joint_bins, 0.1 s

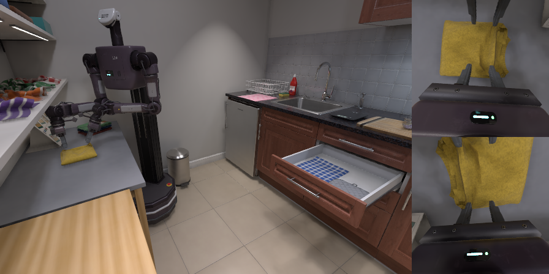R joints 1 -5 0 98 -12 -97 -133, 465 -171 856, 4 7 -100, 58 81 8, 41. L joints -4 4 -61 101 42 -63 -19, 366 -98 857, 46 -24 -86, -58 -81 -8, 41. Torso joints 821. Base. Camera 1209 1013 1356, -87 -31 -39, -33 94 -2

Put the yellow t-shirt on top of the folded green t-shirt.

135 130 119 120 130 127 136 101 121 127 144 132 111 127 129 101 128 128 128 128
